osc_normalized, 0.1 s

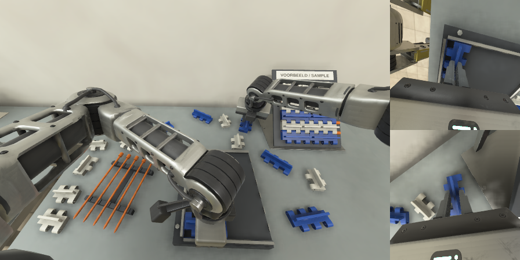R 630 -127 34, 40 -8 -91, -19 -98 0, 21. L 216 5 58, 0 0 -100, 99 14 0, 5. Base. Head 10 45. Camera 120 14 450, 70 12 -71, 17 -99 0

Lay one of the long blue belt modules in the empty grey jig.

[0.000, 0.000, 0.000, 0.000, 0.000, 0.000, 0.62, 0.000, 0.000, 0.000, 0.000, 0.000, 0.000, 1.00, 0.000, 0.000, 0.000, 0.000, 0.000]
